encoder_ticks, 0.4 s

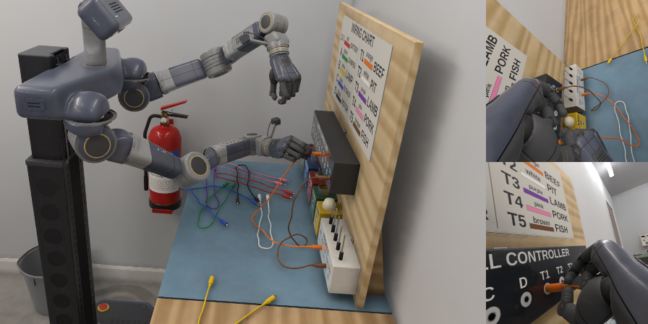R joints -32 66 -43 27 117 98 -43, 677 20 243, 91 -34 -24, -9 -73 68, 0, tips 16 37 105, 19 53 108, 6 45 62, -10 43 55, -22 42 51. L joints 14 112 -64 49 107 -91 -22, 554 18 401, -1 3 -100, -40 92 3, 10, tips 18 -29 107, 18 -64 108, 6 -43 74, -10 -40 66, -22 -39 59. Torso joints 559. Base. Camera 469 -1267 786, 0 91 -41, 100 3 7
1680,2801,1557,2359,3377,3158,1553,0,16,37,105,19,53,108,6,45,62,-10,43,55,-22,42,51,2212,3326,1314,2601,3260,1012,1797,10,18,-29,107,18,-64,108,6,-43,74,-10,-40,66,-22,-39,59,559,0,0,2048

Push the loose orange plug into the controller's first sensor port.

1693,2787,1557,2399,3371,3163,1533,0,18,34,105,19,59,106,6,44,72,-10,41,63,-21,40,56,2213,3326,1315,2604,3260,1013,1799,10,17,-29,107,18,-64,107,6,-43,73,-10,-40,66,-21,-39,59,559,1,0,2048
